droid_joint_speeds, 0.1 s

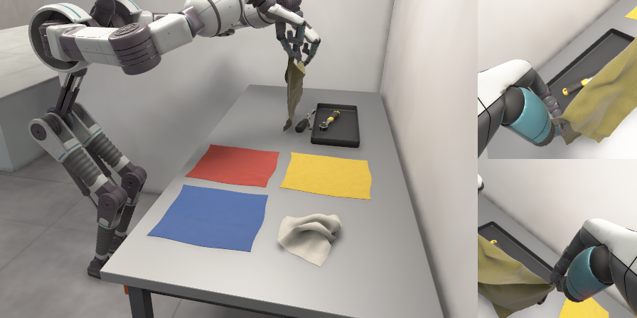R joints 122 33 -73 90 62 -78 45, 883 -66 1169, 11 2 -99, 98 18 11, 0, tips 12 56 149, 27 61 153, 9 56 79. L joints 116 38 -69 80 70 -83 29, 900 199 1080, -15 2 -99, -97 17 15, 0, tips 23 -49 152, 26 -68 153, 9 -56 78. Torso joints 403. Base. Camera 1040 -1446 1435, -22 87 -44, 97 24 0

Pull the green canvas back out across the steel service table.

[-0.08, 0.09, 0.00, 0.22, -0.04, -0.03, 0.12, 1.00, 0.000, 0.000, 0.000, 0.000, 0.000, 0.000, 0.000, 0.000, 0.000, -0.04, 0.02, -0.03, 0.08, 0.05, -0.15, 0.05, 1.00, 0.000, 0.000, 0.000, 0.000, 0.000, 0.000, 0.000, 0.000, 0.000, 0.000, 0.000, 0.000, 0.00]
